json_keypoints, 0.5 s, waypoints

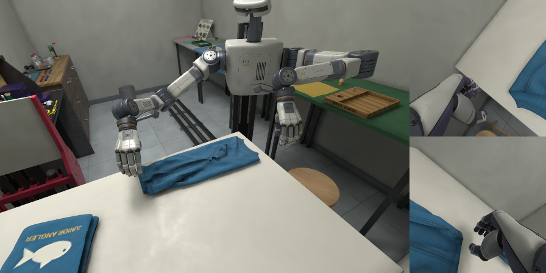R 713 -473 889, 34 6 -94, 88 32 34, 28, tips 15 25 124, 21 68 125, 4 68 126, -12 69 122, -28 71 109. L 561 44 903, 0 0 -100, -100 -8 0, 42, tips 15 -18 124, 21 -75 126, 4 -76 125, -12 -76 122, -27 -78 109. Base. Camera 1184 -205 1362, -81 -6 -58, -4 100 -5
{"right": {"points": [672.0, -480.0, 1002.1, 691.3, -480.6, 881.3, 733.9, -465.1, 897.6], "thumb": [15.0, 25.2, 124.4], "index": [20.7, 68.3, 125.3], "middle": [4.2, 68.4, 125.6], "ring": [-12.4, 68.8, 121.6], "little": [-27.8, 70.9, 109.4]}, "left": {"points": [560.7, 44.4, 1023.2, 529.9, 42.1, 903.2, 591.7, 46.7, 903.3], "thumb": [15.0, -18.5, 124.5], "index": [21.3, -75.1, 125.7], "middle": [3.7, -75.6, 125.4], "ring": [-12.5, -76.1, 121.8], "little": [-27.4, -77.7, 109.0]}, "base": [0.0, 0.0, 0.000]}

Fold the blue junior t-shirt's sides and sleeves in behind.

{"right": {"points": [637.5, -479.6, 985.1, 686.5, -457.9, 875.1, 721.6, -442.2, 904.4], "thumb": [15.1, 24.6, 124.5], "index": [20.7, 68.2, 125.3], "middle": [4.2, 68.3, 125.6], "ring": [-12.5, 68.7, 121.6], "little": [-27.7, 70.7, 109.4]}, "left": {"points": [561.0, 44.4, 1023.2, 529.9, 42.0, 903.3, 591.8, 46.7, 903.2], "thumb": [14.9, -18.8, 124.1], "index": [21.3, -74.5, 125.2], "middle": [3.6, -75.6, 125.4], "ring": [-12.5, -75.9, 121.7], "little": [-27.3, -78.1, 108.7]}, "base": [-0.1, 0.0, 0.000]}
